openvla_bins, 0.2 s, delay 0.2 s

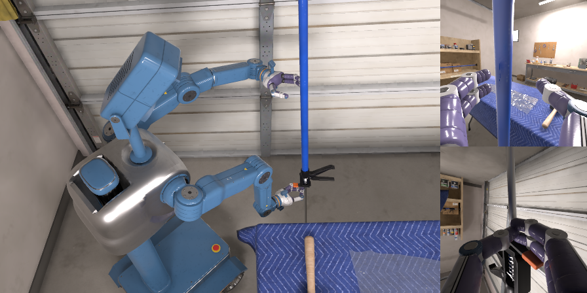R 396 209 1832, 86 -29 42, -51 -54 67, 0, tips 0 -1 140, 12 4 143, -12 7 145. L 279 -215 1445, 57 49 -66, -80 52 -31, 65, tips 0 42 146, 12 -40 147, -12 -40 147. Camera 2216, -9 -61 -78

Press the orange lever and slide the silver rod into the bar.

126 127 129 127 128 128 0 128 129 127 128 127 127 128 127 128 128 128 128 128 128 128 132 128 128 128 128 128 128 128 128 128
